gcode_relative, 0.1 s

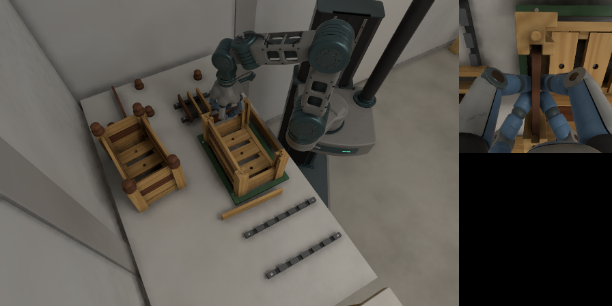R 144 -366 136, 0 0 -100, 99 -14 0, 12, tips 0 -15 156, 16 0 156, 0 16 156, -15 0 156. Base. Camera 809 -260 979, -51 -7 -86, -15 99 1

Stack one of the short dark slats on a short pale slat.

G91 G1 X0.0 Y-0.4 Z-8.2 A0.0 B0.0 C0.0 S0.0
